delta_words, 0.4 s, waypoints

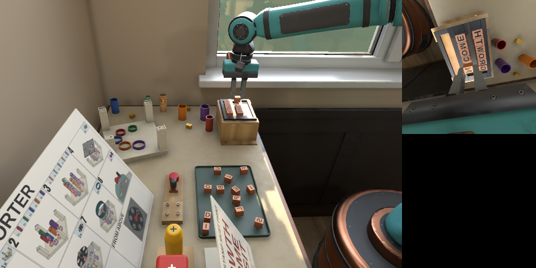R 138 442 895, 0 100 0, -100 0 -5, 19. Camera 572, 2 56 83, 100 -3 0

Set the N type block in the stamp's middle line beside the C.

R right 1 down 6 away 4 tipaway 0 close 19
